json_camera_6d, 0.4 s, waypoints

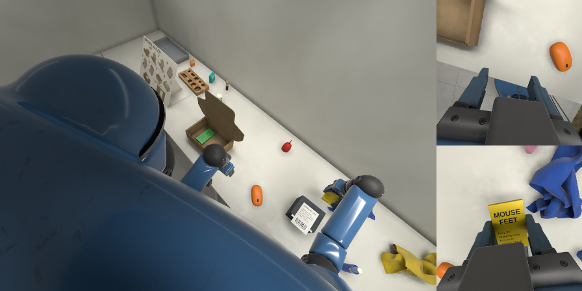R 518 220 757, 12 38 92, 74 58 -34, 54. L 28 101 751, 17 31 93, 75 58 -33, 69. Base. Camera 890, 0 -50 -87
{"right": {"position": [0.518, 0.220, 0.757], "rotation": [0.661, -0.718, 0.216, 0.741, 0.581, -0.336], "gripper": 0.054}, "left": {"position": [0.028, 0.101, 0.751], "rotation": [0.642, -0.755, 0.132, 0.747, 0.577, -0.331], "gripper": 0.069}, "base": [0.000, 0.000, 0.000]}

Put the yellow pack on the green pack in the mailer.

{"right": {"position": [0.413, 0.277, 0.648], "rotation": [0.640, -0.757, 0.135, 0.749, 0.574, -0.331], "gripper": 0.052}, "left": {"position": [0.027, 0.101, 0.751], "rotation": [0.642, -0.756, 0.130, 0.747, 0.578, -0.329], "gripper": 0.069}, "base": [0.000, 0.000, 0.000]}
